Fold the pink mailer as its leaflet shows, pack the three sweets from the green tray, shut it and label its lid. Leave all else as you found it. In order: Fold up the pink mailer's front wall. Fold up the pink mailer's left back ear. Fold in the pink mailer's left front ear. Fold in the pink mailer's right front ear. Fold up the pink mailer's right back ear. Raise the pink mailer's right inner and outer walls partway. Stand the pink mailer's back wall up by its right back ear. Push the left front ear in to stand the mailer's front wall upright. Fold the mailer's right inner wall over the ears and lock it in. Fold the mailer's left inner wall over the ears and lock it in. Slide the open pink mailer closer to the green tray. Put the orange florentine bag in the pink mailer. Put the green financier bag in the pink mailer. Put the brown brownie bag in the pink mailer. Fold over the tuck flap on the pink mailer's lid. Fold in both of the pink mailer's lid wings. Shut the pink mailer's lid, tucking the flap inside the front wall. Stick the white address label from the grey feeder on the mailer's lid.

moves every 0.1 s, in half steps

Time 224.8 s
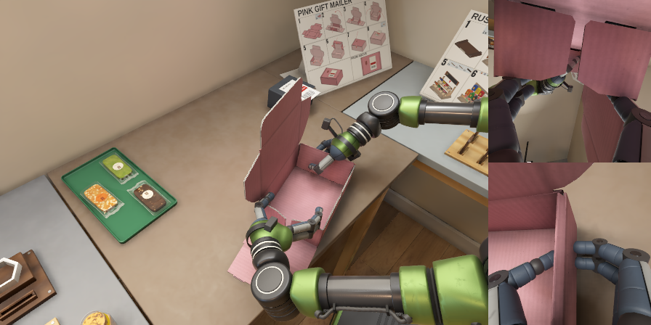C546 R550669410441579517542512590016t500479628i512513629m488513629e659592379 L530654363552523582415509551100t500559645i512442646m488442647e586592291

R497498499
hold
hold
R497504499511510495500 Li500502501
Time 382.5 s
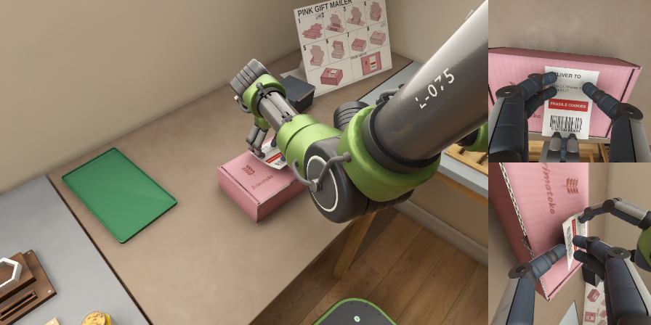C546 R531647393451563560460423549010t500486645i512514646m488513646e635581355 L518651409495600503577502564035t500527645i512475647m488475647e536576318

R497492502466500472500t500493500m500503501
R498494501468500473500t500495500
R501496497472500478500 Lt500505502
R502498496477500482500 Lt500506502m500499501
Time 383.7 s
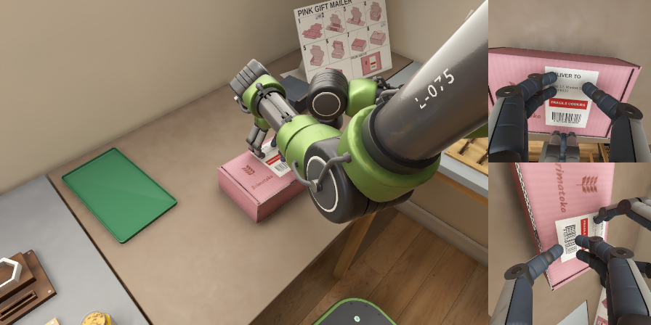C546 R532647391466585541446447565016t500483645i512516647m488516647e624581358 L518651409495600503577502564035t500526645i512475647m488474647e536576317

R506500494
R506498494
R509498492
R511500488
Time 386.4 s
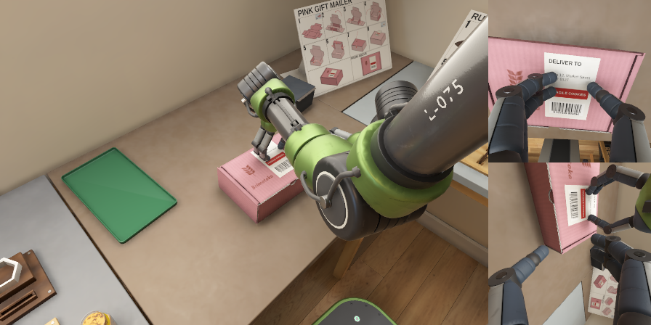C546 R554638388453568556457427553059t500461645i512537647m488538647e657579352 L521650406494600504577502564042t500534647i512475647m488474647e539578312

R611454579522500517500 Lt500498499
R589462566519500514500 Lt500497499
R559474541 Lt500497500
L502506489t500495499i500503499m500504499
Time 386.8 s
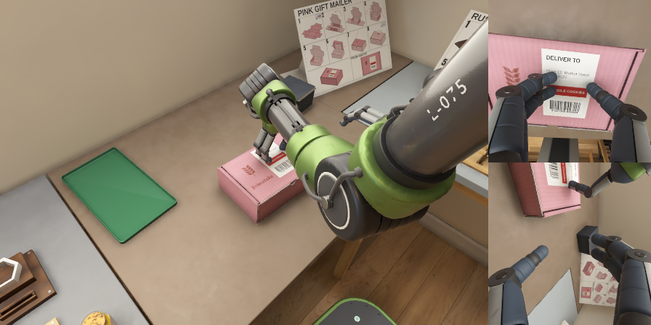C546 R569632400447558562463419545060t500461645i512538647m488538647e671573341 L522651405495600503577502564041t500532646i512475647m488473647e539578312

L505500485499500503500t500489497i500507498m500508498
L512496478500500504500t500486496i500510497m500510497
L518496469t500491498i500506499m500506499
L525500468t500503502i500494502m500494502
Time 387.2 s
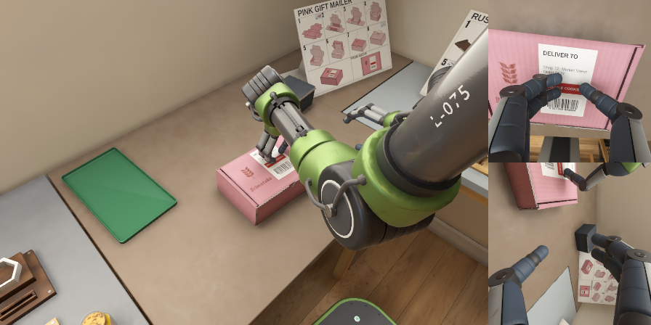C546 R570631401447557563463418544060t500461645i512538647m488538647e672572340 L523651403494600503576503564023t500522643i512482644m488481645e540579309

L521508473499500498500m500492502
L514510481
hold
L503510493t500504501
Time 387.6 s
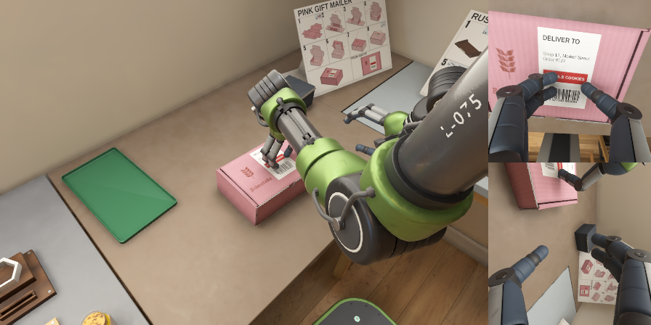C546 R570631400447557563463418544060t500461645i512538647m488538647e672572340 L526651400494600503576502564033t500525645i512475647m488475646e541579306

R500500500
R500500500 L505506492t500505501m500499500
L507498489499500503500
L514496481t500505502
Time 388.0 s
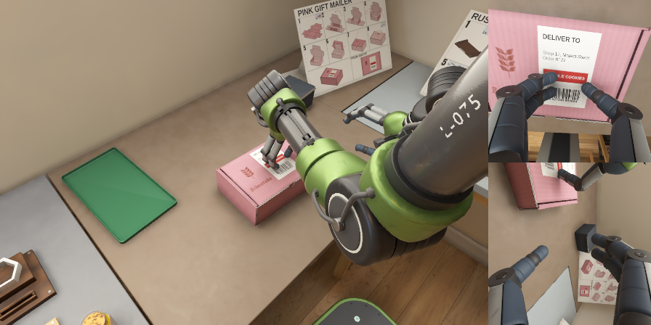C546 R570631401447557563463418544060t500461645i512538647m488538647e671572340 L526651400495600503576502565034t500525645i512475647m488475646e541580305

L522498472t500505502
L525502468
L521510473499502498500t500501500
L513514483t500499500
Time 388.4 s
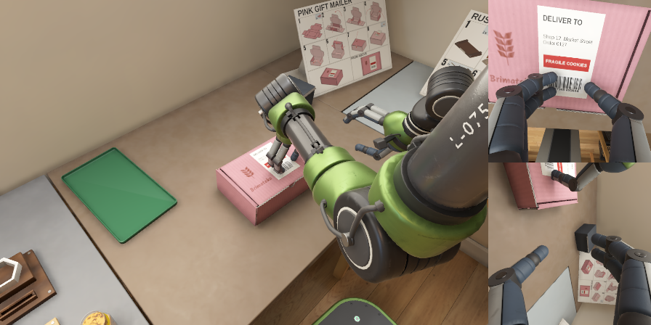C546 R570631401447557563463418544060t500461645i512538647m488538647e671572340 L530651396494600503576503565038t500530646i512475647m488474646e543580300

L507514489
L504512491497500499500t500499500
Lt500499500
L502502492498500504500
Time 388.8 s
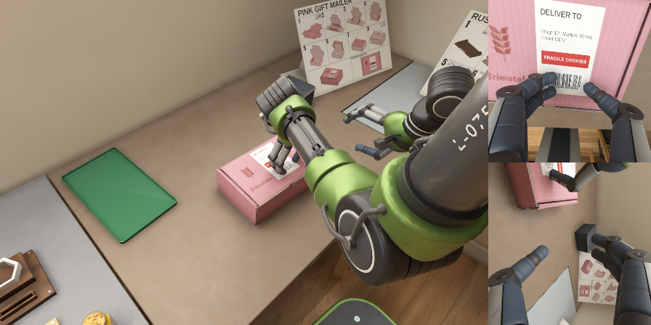C546 R570631401447557563463418544060t500461645i512538647m488538647e671572340 L530651395495600504576501564037t500528646i512475647m488474646e543580300

L502488492502500506500
L502480492t500499500
L502480496503500505500
L501486497
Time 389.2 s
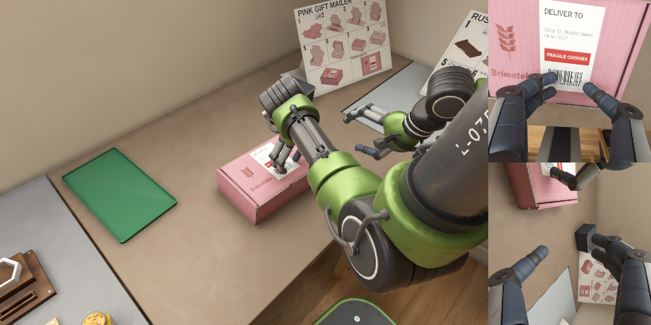C546 R570631401447557563463418544060t500461645i512538647m488538647e671572340 L530649394492600505576503565036t500528646i512475647m488474646e544581298

hold
hold
hold
L486464485t500504500i500495500m500496500
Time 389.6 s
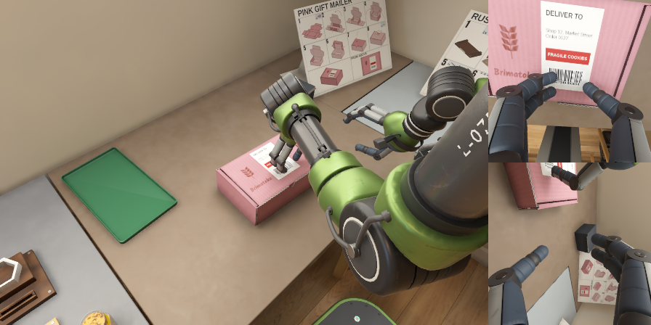C546 R570631401447557563463418544060t500461645i512538647m488538647e671572340 L530649394492600505576503565036t500527646i512474647m488474646e544581298

L470432467t500512500i500487500m500488500
L449414442i500488500
L433418424
L422428410
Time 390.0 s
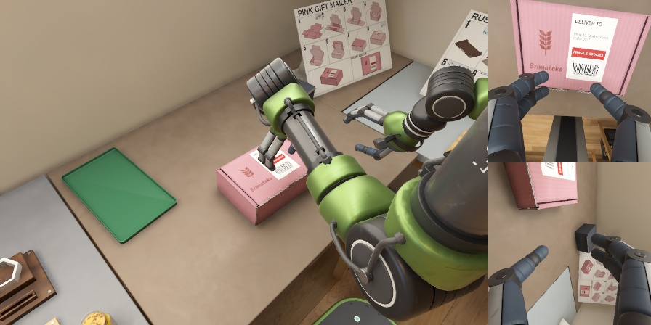C546 R570631401447557563463418544060t500461645i512538647m488538647e671572340 L522636386492600505576503565059t500539646i512463647m488463646e545581292

L418432408
L417434406
L422438410
L442454435
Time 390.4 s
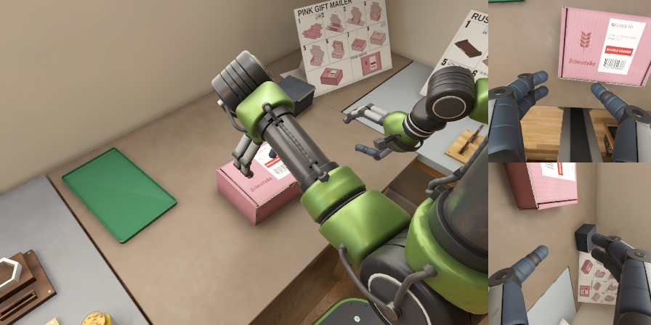C546 R570631401447557563463418544060t500461645i512538647m488538647e671572340 L511627373492600506576502565060t500539646i512462647m488462646e548581286

hold
L489490486
hold
L499498498498500501500
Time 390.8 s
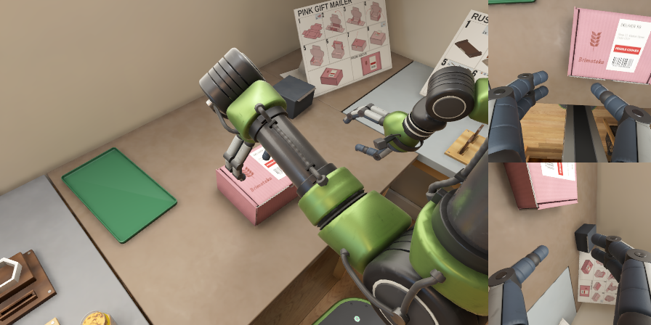C546 R570631401447557563463418544060t500461645i512538647m488538647e671572340 L507624368492600505576503565060t500539646i512462647m488462646e549581286

hold
L502500499
L502500499
hold
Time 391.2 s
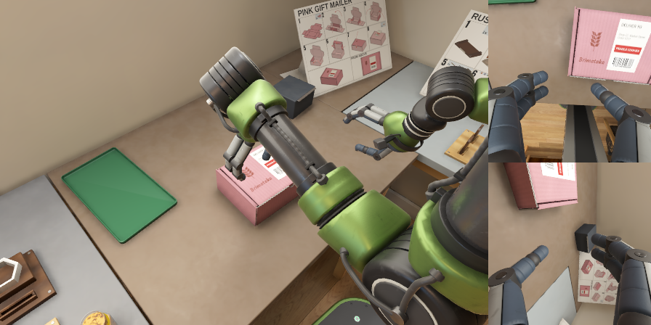C546 R570631401447557563463418544060t500461645i512538647m488538647e671572340 L507624368492600504576504565060t500539646i512462647m488462646e549581286

hold
hold
hold
hold
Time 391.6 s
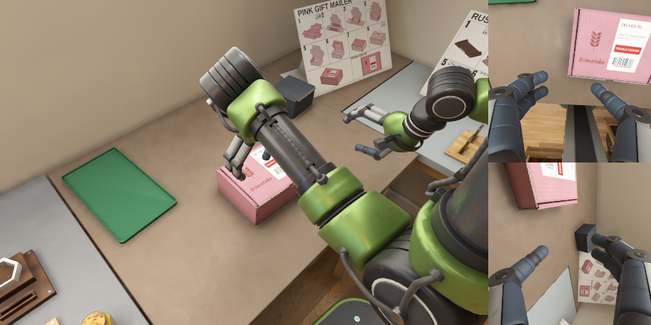C546 R570631401447557563463418544060t500461645i512538647m488538647e671572340 L507624368492600504576504565060t500539646i512462647m488462646e549581286

done
